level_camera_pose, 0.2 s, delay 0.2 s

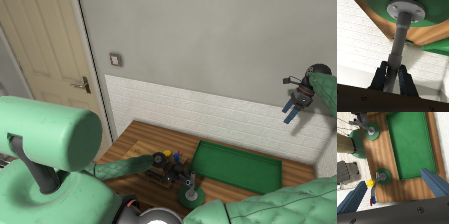R 518 607 783, -36 93 -6, 37 20 91, 110. L 98 972 693, 82 29 -50, 53 0 85, 25. Camera 1854, -1 59 80, 100 2 0
R629652446464593494537520591110 L525743423582529450553500585025

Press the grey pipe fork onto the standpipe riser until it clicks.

R629652445 L524748423580529447556500583000
